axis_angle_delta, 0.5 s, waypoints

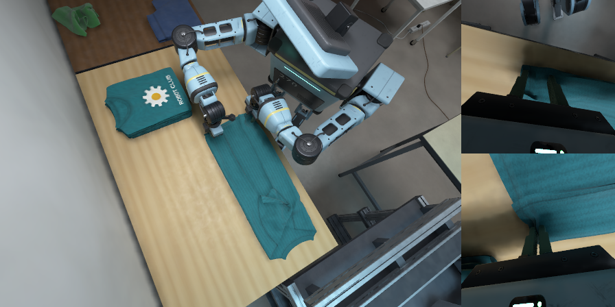R 462 -196 24, -1 0 -100, 43 90 0, 6. L 259 -106 16, 0 -2 -100, 43 90 -2, 39. Base. Camera 832 48 1005, -33 -11 -94, -60 79 12

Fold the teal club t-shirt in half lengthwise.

right position: 0.0 0.0 0.0; gripper: 0.7
left position: 0.3 0.6 -0.4; gripper: 2.7
base: 0.0 0.0 0.0
